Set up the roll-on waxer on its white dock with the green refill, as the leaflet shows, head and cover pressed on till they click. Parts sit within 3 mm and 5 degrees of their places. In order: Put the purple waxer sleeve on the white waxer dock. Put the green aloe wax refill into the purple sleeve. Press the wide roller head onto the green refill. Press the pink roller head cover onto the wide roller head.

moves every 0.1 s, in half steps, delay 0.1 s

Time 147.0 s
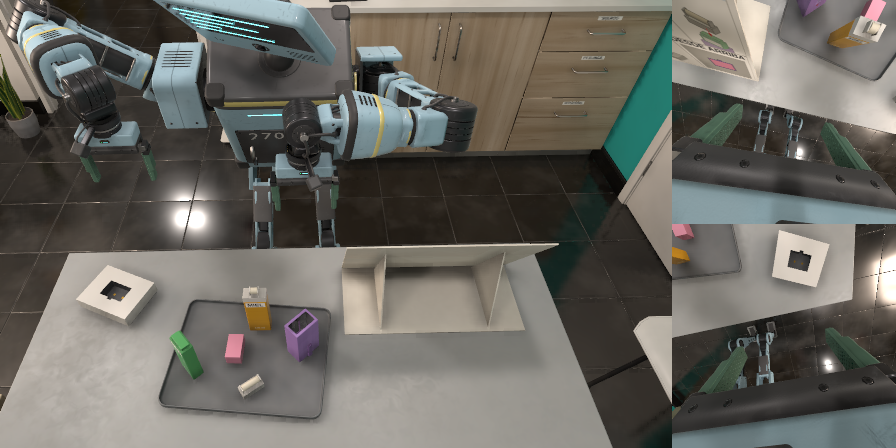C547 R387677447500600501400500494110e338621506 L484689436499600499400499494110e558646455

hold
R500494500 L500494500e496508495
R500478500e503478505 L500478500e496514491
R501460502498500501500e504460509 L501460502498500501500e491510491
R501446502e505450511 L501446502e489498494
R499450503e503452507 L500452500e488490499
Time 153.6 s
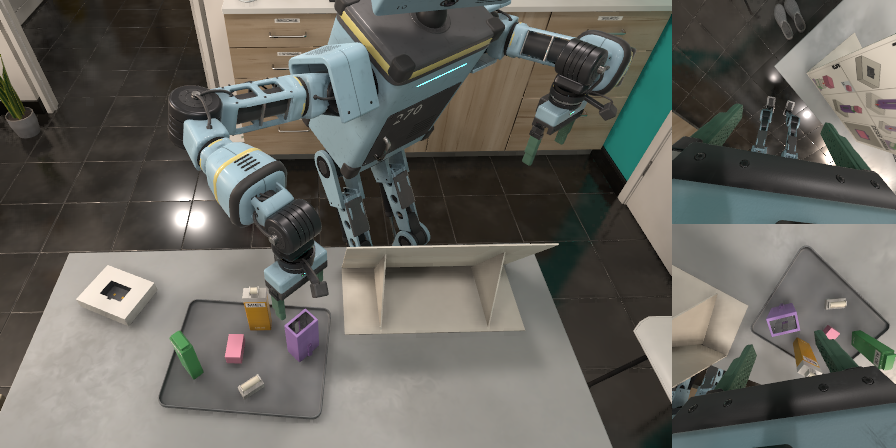C547 R483702383500600500429500430082e434634441 L617671464500600499422499438110e663646518

R501554502
R501532502
R500514500
hold
hold
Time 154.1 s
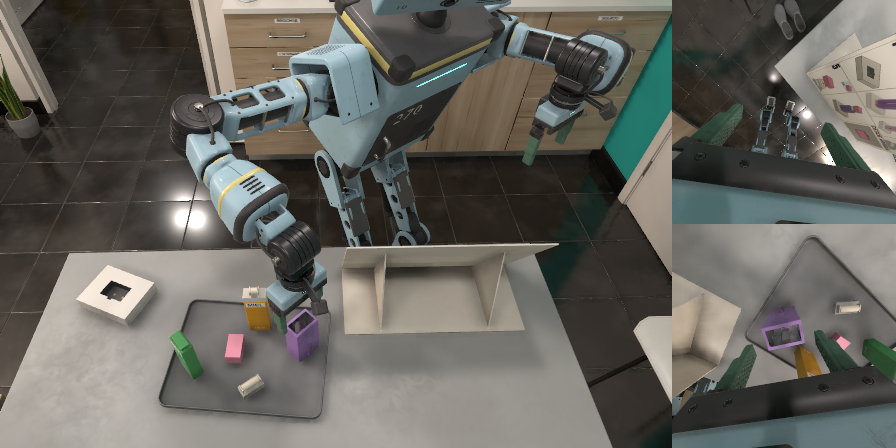C547 R483713383500600500429500429082e434638439 L617671464500600499422499438110e663646518

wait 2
R502512499500498500497
R503526496500498500493
R503542496
R502548499
R500544500
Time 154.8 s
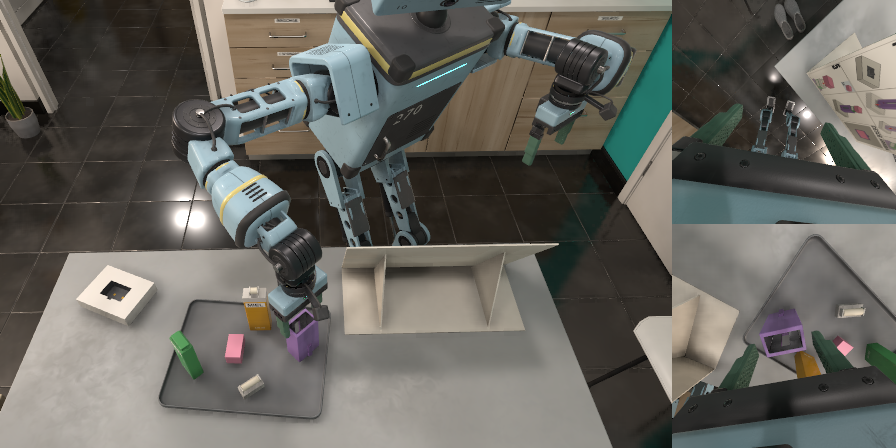C547 R484720383500600500430500429075e435642438 L617671464500600499422499438110e663646518

R500532500
R500518500
R500506500500500500497
R500500500500500500497
R500500500500500500460
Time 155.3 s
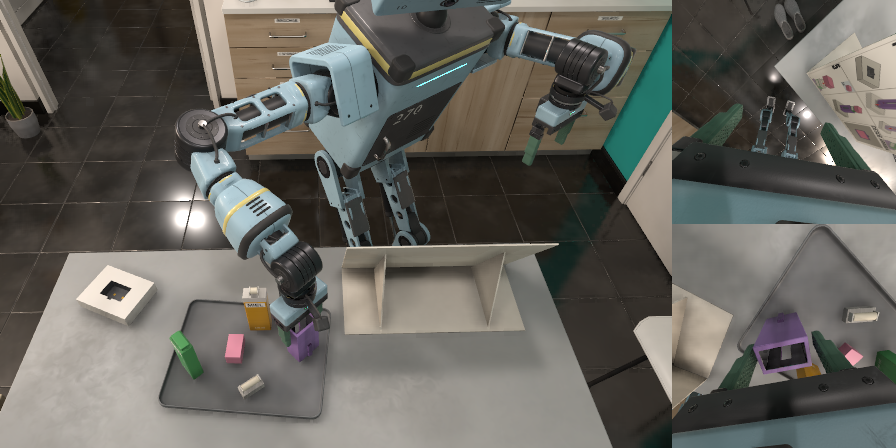C547 R484726383500600500430500429073e435644437 L617671464500600499422499438110e663646518

R500500500500500500460
R500500500500500500460
R500500500500500500490
R500500500500500500490
R500500500500500500490
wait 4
R500486500
R497468499
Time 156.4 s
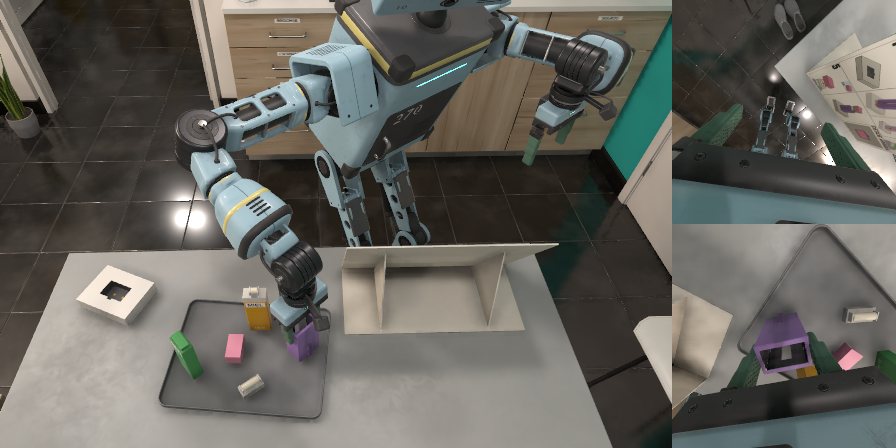C547 R484725383500600500430500429060e435644437 L617671464500600499422499438110e663646518

R489440494
R475418490
R449404482
R426404475501502502500
R406414478501508502500
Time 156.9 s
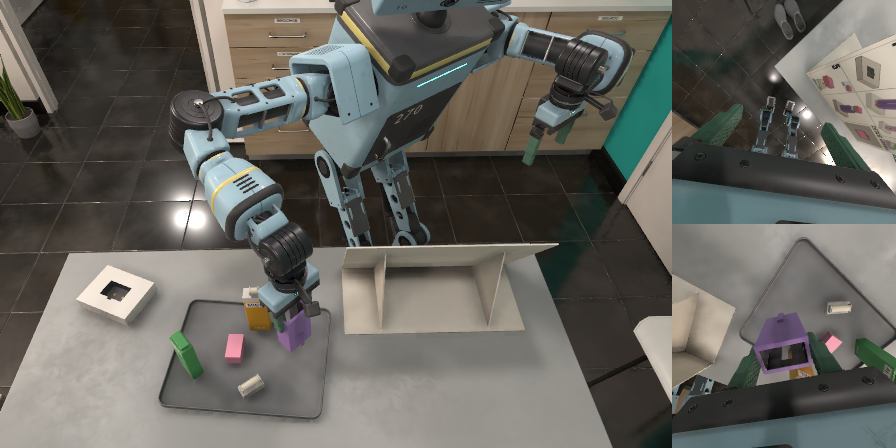C547 R476706380500600500430500429060e433632443 L617671464500600499422499438110e663646518

R396426485500516500500
R387438496500526500500
R379448506501536502500
R375464517499542503500
R373474526498546501500
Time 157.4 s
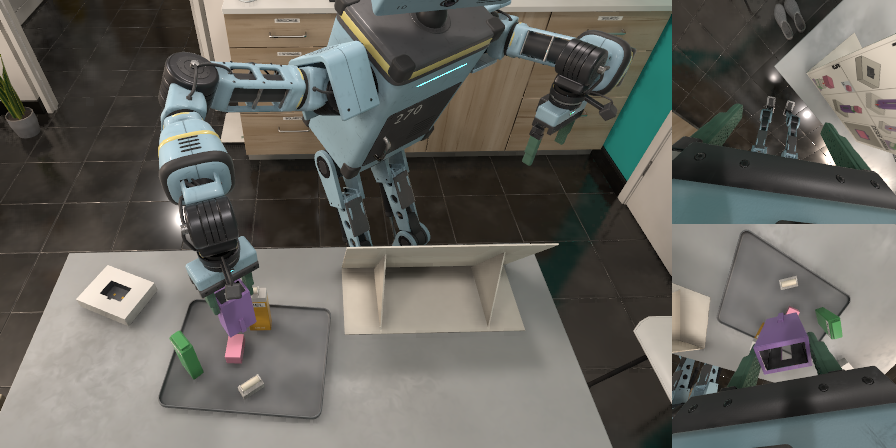C547 R450690378501600501418501443060e431622452 L617671464500600499422499438110e663646518

R375486539500548500500
R378496546501550502500
R382506554501550502500
R383512557501550502500
R387520560501548502500
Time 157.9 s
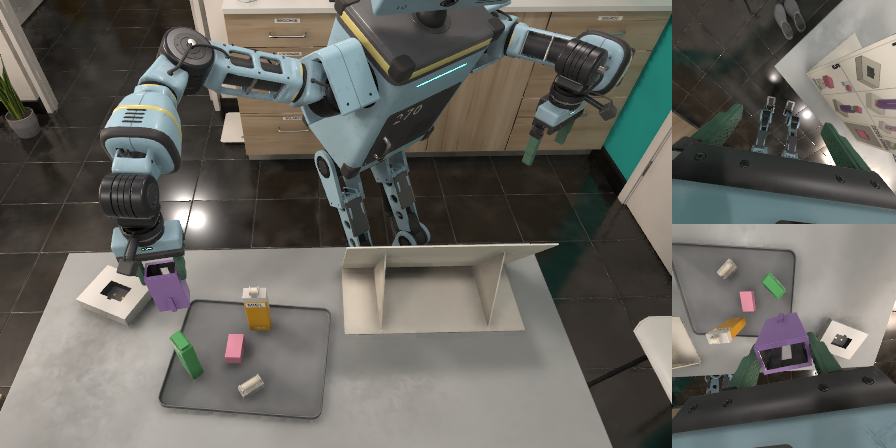C547 R417687389500600500401500485060e427617464 L617671464500600499422499438110e663646518

R388526562501548502500
R390530563500544500500
R394536561500538500500
R396542556501528502500
R402550550501520502500
